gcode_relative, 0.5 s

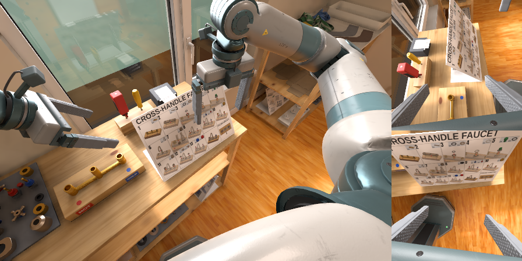R 431 -255 350, 0 0 -100, 0 -100 0, 128. L 520 74 349, 25 -52 -82, -94 -34 -7, 128. Base. Head -25 52. Camera 123 -33 745, 55 -26 -79, -43 -90 0

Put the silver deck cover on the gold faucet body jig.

T1 G91 G1 X-0.1 Y0.7 Z0.2
T2 G91 G1 X-4.7 Y22.2 Z11.7 A2.7 B-27.4 C-24.7 S128.0
